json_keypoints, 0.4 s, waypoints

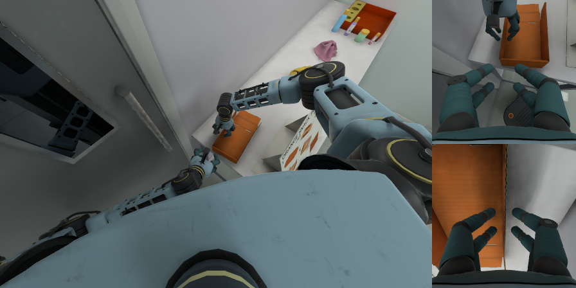R 459 -169 38, 1 0 -100, 74 67 1, 26, tips 19 -21 131, 19 21 131, -19 21 131, -19 -21 131. L 309 -46 138, 57 -42 -71, -68 -72 -11, 34, tips 18 25 131, 19 -25 131, -19 -26 131, -19 25 131. Base. Head -17 66. Camera 110 -18 717, 39 -12 -91, -30 -95 0
{"right": {"points": [457.5, -168.8, 158.0, 441.7, -183.8, 37.9, 475.5, -153.4, 38.2], "thumb": [18.7, -20.9, 131.0], "index": [18.6, 20.8, 131.0], "middle": [-18.6, 20.7, 131.3], "ring": [-18.6, -21.1, 131.2]}, "left": {"points": [241.6, 4.3, 223.8, 291.1, -65.3, 135.3, 327.7, -26.2, 141.5], "thumb": [18.3, 24.8, 131.0], "index": [18.6, -25.3, 131.0], "middle": [-18.6, -25.7, 130.8], "ring": [-18.6, 24.9, 131.0]}, "base": [0.0, 0.0, 0.000], "head": [-0.302, 1.151]}

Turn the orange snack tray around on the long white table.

{"right": {"points": [457.7, -168.8, 157.8, 441.6, -184.1, 37.6, 475.9, -153.2, 38.0], "thumb": [18.7, -21.4, 131.0], "index": [18.6, 20.7, 131.8], "middle": [-18.6, 20.9, 131.7], "ring": [-18.6, -21.2, 130.7]}, "left": {"points": [229.8, 33.0, 227.6, 293.7, -34.3, 146.9, 320.4, 12.8, 147.0], "thumb": [18.3, 25.0, 131.1], "index": [18.6, -25.2, 131.1], "middle": [-18.6, -24.8, 130.6], "ring": [-18.6, 24.6, 131.2]}, "base": [0.1, -0.1, 0.000], "head": [-0.300, 1.149]}
